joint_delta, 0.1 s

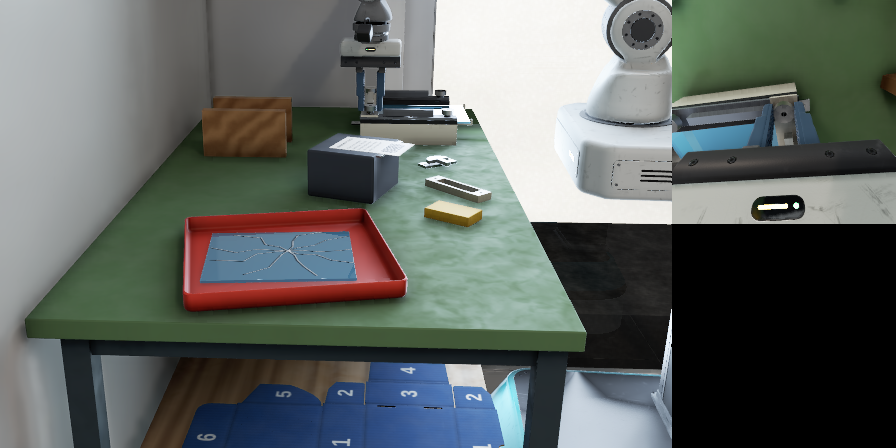R joints 6 27 116 0 37 83, 527 -49 76, 0 0 -100, 100 1 0, 23. Torso joints 484. Base. Camera 435 1506 402, 9 -93 -34, -99 -10 0

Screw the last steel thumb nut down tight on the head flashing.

R501500498500506804494
